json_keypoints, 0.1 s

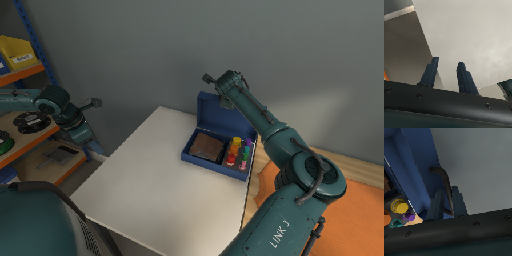R 722 -174 249, 80 0 -60, 60 -1 80, 16. L 387 201 137, 23 -13 -97, -51 -86 -1, 35. Base. Camera 78 -235 605, 73 24 -64, 35 -93 5
{"right": {"points": [626.0, -173.9, 320.7, 711.6, -174.2, 234.7, 732.9, -174.4, 263.4]}, "left": {"points": [360.0, 216.0, 253.3, 373.1, 177.0, 137.3, 401.4, 224.1, 137.6]}, "base": [0.0, 0.0, 0.000]}

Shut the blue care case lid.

{"right": {"points": [621.1, -173.9, 318.4, 706.3, -174.4, 232.0, 727.5, -174.7, 260.2]}, "left": {"points": [360.3, 215.7, 253.0, 373.4, 176.7, 137.0, 401.7, 223.7, 137.3]}, "base": [-0.1, 0.2, 0.000]}
